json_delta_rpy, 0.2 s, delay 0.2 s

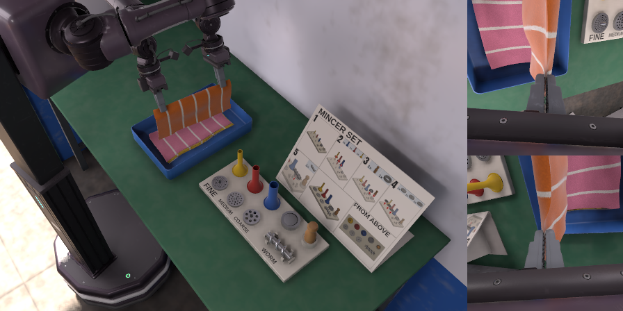R 458 -273 206, -13 -34 -93, 32 87 -36, 2. L 256 -199 205, -13 -34 -93, -32 -88 36, 2. Base. Camera -344 -1015 1267, 45 39 -80, 64 -76 -1

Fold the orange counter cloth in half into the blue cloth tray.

{"right": {"position": {"x": -3.5, "y": -5.9, "z": 0.3}, "rotation": {"roll": -1.1, "pitch": 0.0, "yaw": 2.5}, "grip": 0.01}, "left": {"position": {"x": -5.6, "y": -14.6, "z": 0.1}, "rotation": {"roll": -1.0, "pitch": 0.1, "yaw": 2.6}, "grip": 0.00}}
